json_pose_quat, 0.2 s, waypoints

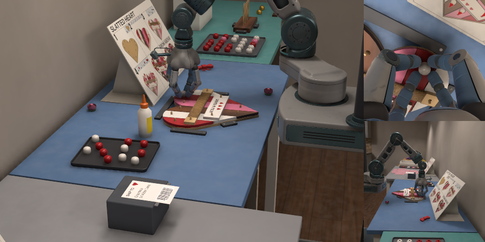R 519 -104 39, 3 -2 -100, -32 -95 1, 23, tips 0 -21 157, 21 0 157, 0 21 157, -21 0 157. Base. Camera 2 1707 783, 25 -87 -41, -96 -27 -1
{"arm": {"position": [0.519, -0.104, 0.039], "rotation": [0.009, 0.987, -0.162, 0.018], "gripper": 0.023, "thumb": [0.000, -0.021, 0.157], "index": [0.021, 0.000, 0.157], "middle": [0.000, 0.021, 0.157], "ring": [-0.021, 0.000, 0.157]}, "base": [0.000, 0.000, 0.000]}

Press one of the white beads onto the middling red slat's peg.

{"arm": {"rotation": [0.009, 0.988, -0.155, 0.019], "gripper": 0.030, "thumb": [0.000, -0.025, 0.157], "index": [0.024, 0.000, 0.157], "middle": [0.000, 0.024, 0.157], "ring": [-0.024, 0.000, 0.157]}, "base": [0.001, 0.000, 0.000]}
